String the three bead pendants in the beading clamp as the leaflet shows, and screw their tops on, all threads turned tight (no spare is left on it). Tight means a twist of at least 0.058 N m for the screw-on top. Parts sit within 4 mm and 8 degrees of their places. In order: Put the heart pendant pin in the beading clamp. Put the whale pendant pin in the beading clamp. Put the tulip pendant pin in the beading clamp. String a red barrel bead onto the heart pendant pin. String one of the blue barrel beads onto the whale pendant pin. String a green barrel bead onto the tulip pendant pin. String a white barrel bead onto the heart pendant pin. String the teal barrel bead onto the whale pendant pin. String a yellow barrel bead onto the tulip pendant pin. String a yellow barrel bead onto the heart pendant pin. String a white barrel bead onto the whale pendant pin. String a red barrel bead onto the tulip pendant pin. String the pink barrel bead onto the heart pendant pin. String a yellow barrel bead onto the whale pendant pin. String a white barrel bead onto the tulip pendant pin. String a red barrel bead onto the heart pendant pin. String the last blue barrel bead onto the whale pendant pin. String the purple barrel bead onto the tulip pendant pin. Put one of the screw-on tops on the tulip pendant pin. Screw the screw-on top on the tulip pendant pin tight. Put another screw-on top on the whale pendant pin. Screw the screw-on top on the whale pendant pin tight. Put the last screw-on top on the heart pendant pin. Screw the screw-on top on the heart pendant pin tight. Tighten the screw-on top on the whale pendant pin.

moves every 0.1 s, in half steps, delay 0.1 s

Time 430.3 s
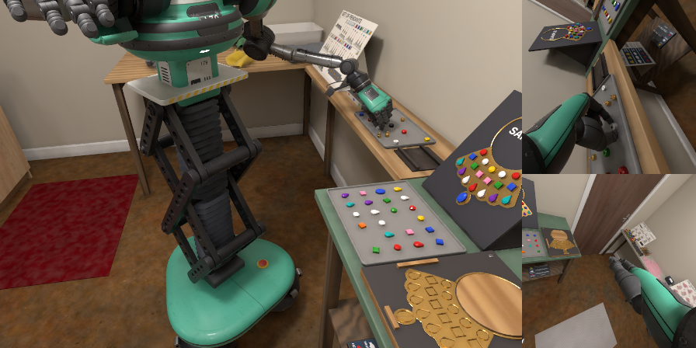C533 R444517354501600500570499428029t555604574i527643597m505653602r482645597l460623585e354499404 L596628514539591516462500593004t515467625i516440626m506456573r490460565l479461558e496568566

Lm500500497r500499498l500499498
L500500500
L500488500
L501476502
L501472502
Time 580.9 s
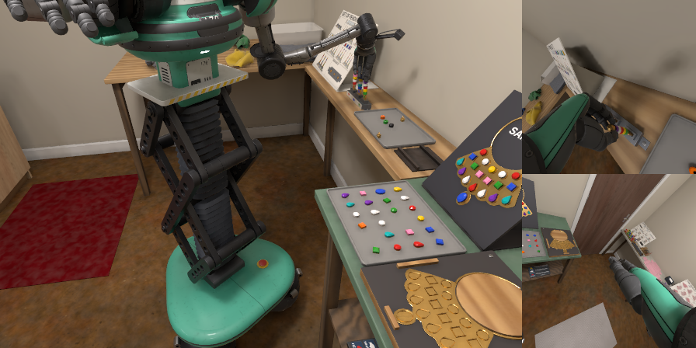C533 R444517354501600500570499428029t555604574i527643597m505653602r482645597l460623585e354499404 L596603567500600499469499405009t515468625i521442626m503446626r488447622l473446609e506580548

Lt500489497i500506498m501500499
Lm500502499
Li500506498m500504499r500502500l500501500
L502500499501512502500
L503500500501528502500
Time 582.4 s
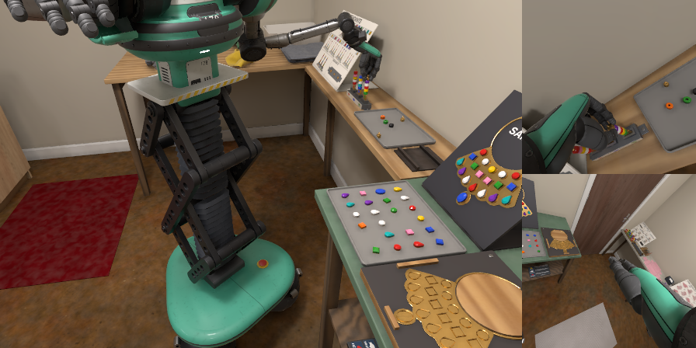C533 R444517354501600500570500428029t555604574i527643597m505653602r482645597l460623585e354499404 L597603566499600500400499493005t515465624i521444626m504446625r488451622l472449609e489566568

L498500501499572498500
L500500500499572498500
L501500502498570501500
L500500500498570501500
L498500501500570500500
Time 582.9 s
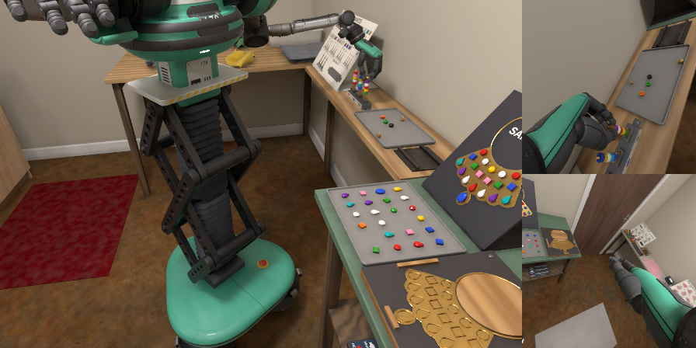C533 R444517354501600500570499428029t555604574i527643597m505653602r482645597l460623585e354499404 L597603566500600500417500556005t515465624i521444626m504446625r488451622l472449609e497558576

L498500501500570500500
L500500500498570501500
L500498500498570501500
L500498500500570500500
L500500500500568500500
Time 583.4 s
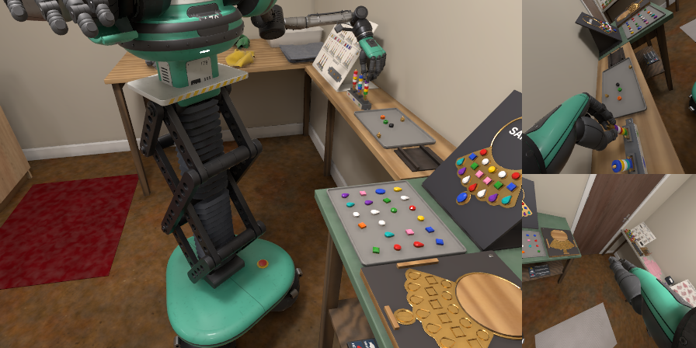C533 R444517354501600500570499428029t555604574i527643597m505653602r482645597l460623585e354499404 L597603566500600500470500595005t515465624i521444626m504446625r488451622l472449609e513552577

L500498500500554500500
L500498500500536500500t501492498i499506498m500503499
L500500500500520500500t500497499i500502499m500501499
Lt500501500i500499500m500499500r500499500l500499500
Lt500501500i500499500m500498500r500498500l500498500
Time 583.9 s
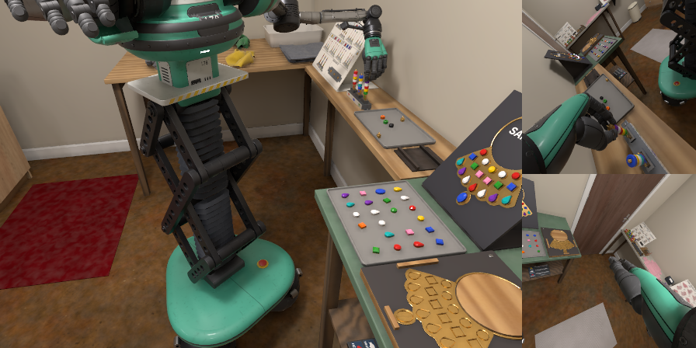C533 R444517354501600500570499428029t555604574i527643597m505653602r482645597l460623585e354499404 L597603566501600499506501600007t515466624i521443626m503445625r488451622l472449609e521549576

L500500500500496500500t500502500i500498500m500498500r500497500l500497500
L501500502500484500500t500502500i500498500m500497500r500497500l500497500
L501500502501468502500t500505500i500494500m500493500r500493500l500494500
L501500502500448500500t500507500i500492500m500490500r500487500l500487500
L500500503500432500500t500505500r500489500e436524505
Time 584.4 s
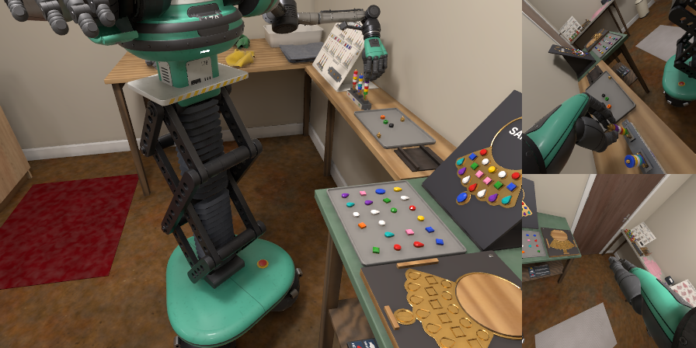C533 R444517354501600500570500428029t555604574i527643597m505653602r482645597l460623585e354499404 L597603566500600500489500599016t515470624i521438626m503440625r488445622l472443609e515552576

L500500503500424500500t500502500r500491500l500491500
L500498503502422499500r500494500l500495500
L500500503502424499500
L497500503500424500500r500498500
L498500501500422500500
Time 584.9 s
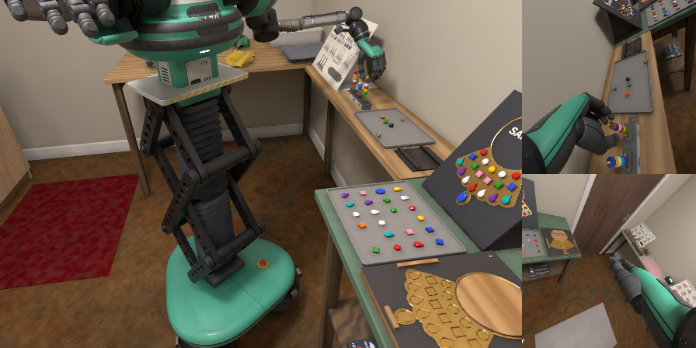C533 R444517354501600500570499428029t555604574i527643597m505653602r482645597l460623585e354499404 L597603567500600500427499568025t515473624i521433626m503433625r488433622l472431609e497558576

L497500500500422500500
L497500497500424500500
L499500496502424499500
L500500497502424499500
L499500498500422500500
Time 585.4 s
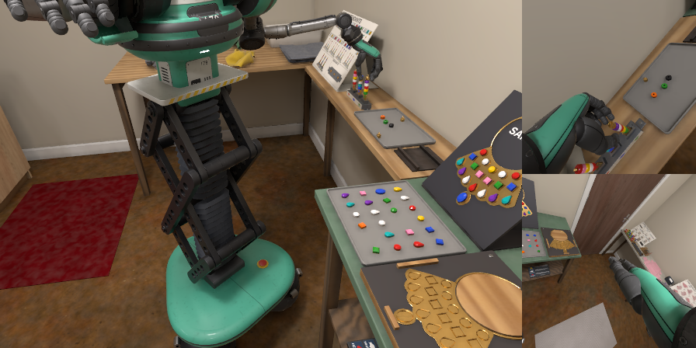C533 R444517354501600500570499428029t555604574i527643597m505653602r482645597l460623585e354499404 L596603567500600500400500502025t515473624i521433626m503433625r488432622l472431609e488564570

L500500497500422500500
L500500497501424502500
L500500497501424502500
L500502497501422502500t500497500i500504500m501503500r500503500l500503500
L500502497501422502500t500495500i500507500m501505500r500505500l500505500e555528460
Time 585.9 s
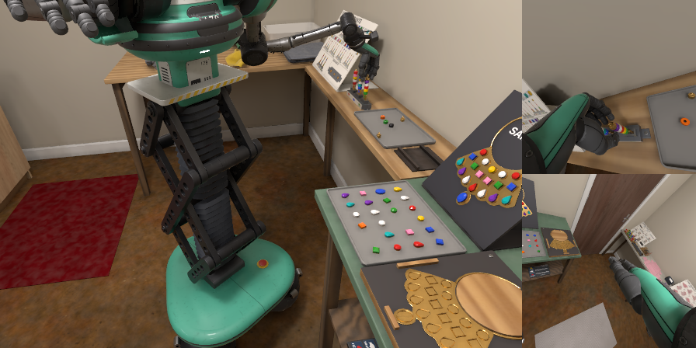C533 R444517354501600500570499428029t555604574i527643597m505653602r482645597l460623585e354499404 L596603567500600500424500435025t515473624i521433626m503433625r488432622l472431609e495575558

L500502497500426503500t500495500m500505500r500505500
L499502498500442503500t500495500i500507500m500505500r500505500l500505500
L502500499500460503500t500496500i500507500m500505500r500505500l500504500
L500500500500478503500t500496500i500507500m500505500r500505500l500504500
L500500500501492502500t499500500i500505499m500505500r500505500l500504500
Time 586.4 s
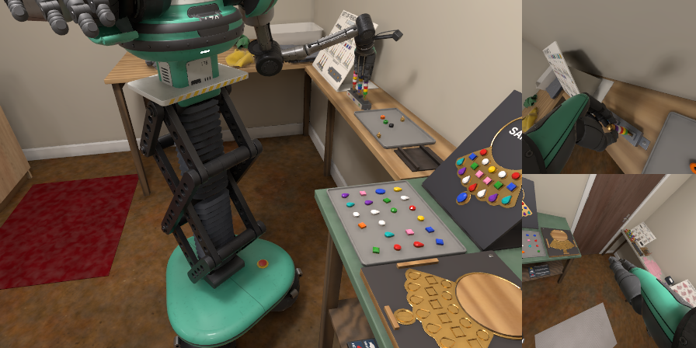C533 R444517354501600500570499428029t555604574i527643597m505653602r482645597l460623585e354499404 L596603567500600499468499405010t515467625i521443626m504441626r487440622l472438609e506579551

L499500498501498502500i500502499m500506500r500506500l500504500
Lm500506500r500506500l500504500
L500500500t501496499i500504499m500500499r500507500l500506500
Lt501491498i499506499m500500499l500507500
L500500500500502500500t501488497i499507498
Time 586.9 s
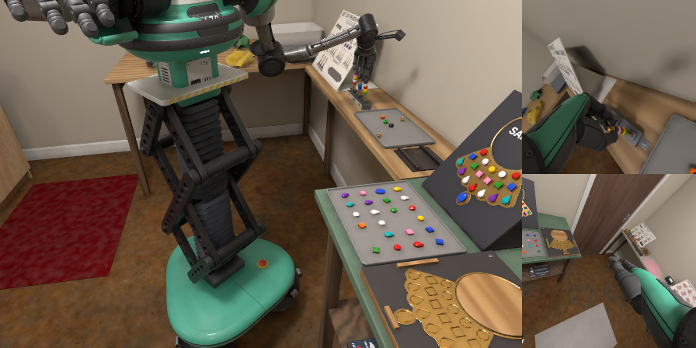C533 R444517354501600500570499428029t555604574i527643597m505653602r482645597l460623585e354499404 L596603567499600500470500405008t515468625i522445626m504446626r487449622l472445609e506579551

L501500502498514501500m500502499
L503500500498528501500i499507497m500503498r500501500l501502500e479490521
L503500500499548498500
L503500500499562498500
L500500500499568498500t501489497i500508497
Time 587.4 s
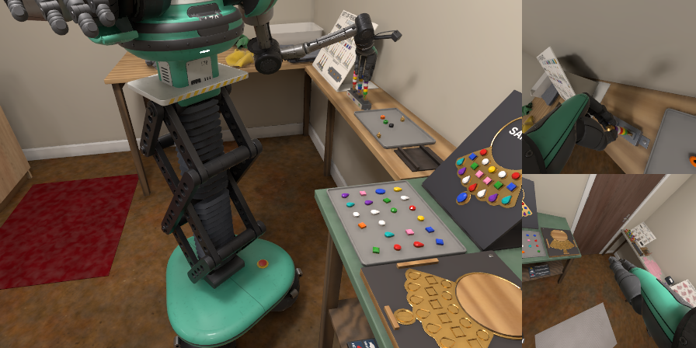C533 R444517354501600500570500428029t555604574i527643597m505653602r482645597l460623585e354499404 L597603567499600499445499417006t515466625i521446626m504445625r487452622l473450609e499576556

L500500500499570498500t501488496m501503499
L500500500499572498500i499509497
L501500502499572498500m501504498
L501500502499570498500m500505498
L500500500499570498500
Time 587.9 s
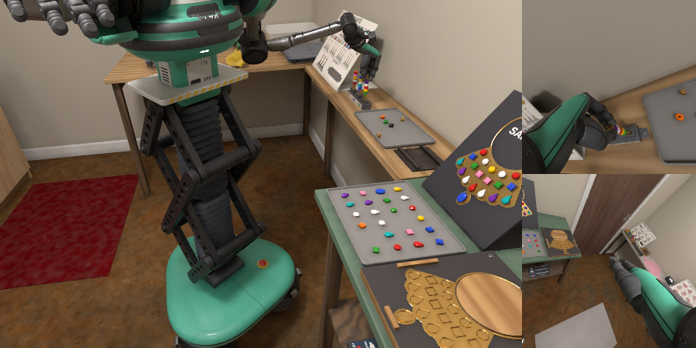C533 R444517354501600500570500428029t555604574i527643597m505653602r482645597l460623585e354499404 L597603566499600500405499468005t515465624i521446626m504445625r487452622l473450609e490568566

L497500500499570498500
L498500501499570498500
L498500501499570498500
L498500501499570498500
L498500501497570500500
